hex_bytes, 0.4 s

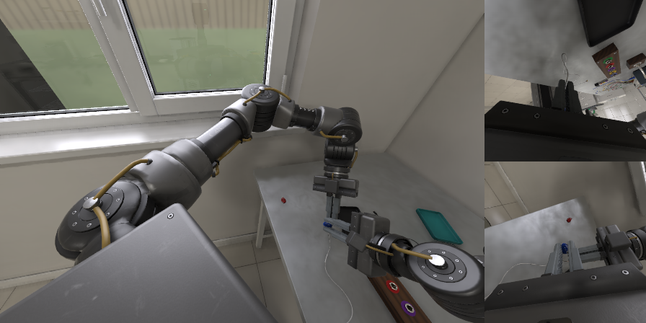R 230 404 212, -30 64 71, 13 -71 69, 13. L 268 442 256, -10 75 -66, 73 -39 -56, 4. Base. Camera 536, 0 65 76, 100 0 0

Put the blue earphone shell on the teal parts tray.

67580C74987470B85CFF67E27C38378A180798DFFF800800800
